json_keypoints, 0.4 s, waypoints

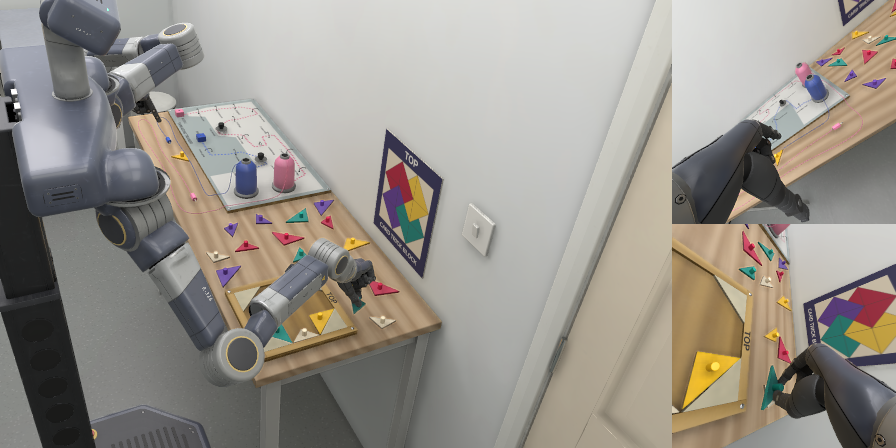R 563 -207 82, 32 -22 -92, 58 81 0, 1, tips 15 36 124, 16 59 125, 7 44 66, -10 41 59, -21 40 54. L 238 563 222, 0 0 -100, -100 0 0, 72, tips 15 12 123, 15 -106 124, 6 -44 74, -10 -40 66, -22 -39 60. Base. Camera -54 -1153 1094, 40 71 -58, 89 -44 8
{"right": {"points": [524.9, -180.0, 192.4, 556.9, -215.3, 81.8, 568.9, -198.6, 81.8], "thumb": [15.1, 35.6, 124.2], "index": [16.3, 58.6, 125.0], "middle": [6.6, 43.8, 66.1], "ring": [-9.9, 41.0, 59.4], "little": [-21.4, 40.5, 54.1]}, "left": {"points": [238.0, 562.5, 341.8, 191.8, 562.5, 221.9, 283.7, 562.5, 221.7], "thumb": [15.1, 12.3, 123.0], "index": [15.3, -105.6, 123.7], "middle": [6.2, -43.7, 74.2], "ring": [-9.7, -40.2, 66.0], "little": [-21.5, -39.4, 59.6]}, "base": [0.0, 0.0, 0.000]}

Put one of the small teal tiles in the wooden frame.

{"right": {"points": [389.8, -170.5, 182.7, 429.7, -194.5, 71.6, 436.2, -175.5, 71.7], "thumb": [15.3, 40.2, 123.1], "index": [16.8, 54.5, 123.8], "middle": [6.5, 43.8, 66.0], "ring": [-9.9, 41.1, 59.2], "little": [-20.9, 40.1, 54.5]}, "left": {"points": [237.9, 562.5, 341.7, 191.7, 562.5, 221.8, 283.5, 562.5, 221.6], "thumb": [15.1, 12.0, 123.1], "index": [15.4, -105.7, 124.1], "middle": [6.0, -43.3, 74.7], "ring": [-9.8, -40.2, 65.9], "little": [-21.4, -39.4, 59.6]}, "base": [-0.2, 0.2, 0.000]}
